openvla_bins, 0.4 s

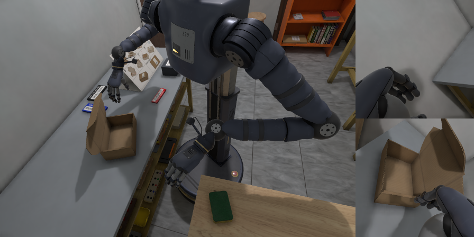R -313 -138 1094, 11 67 73, -34 72 -60, 96, tips 15 -9 124, 21 101 126, 4 103 125, -13 104 122, -28 102 103. L -12 206 681, -29 84 46, 74 -11 67, 31, tips 15 -24 125, 21 -70 125, 5 -71 125, -13 -71 121, -28 -72 109. Base. Camera 1583, -12 -67 -73

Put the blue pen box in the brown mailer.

128 128 128 128 128 128 255 128 128 128 128 128 128 128 128 128 128 128 128 128 128 128 127 128 127 128 128 128 83 128 128 128 128 128 128 128 128 128 128 128 128 128 128 128 128 128 132
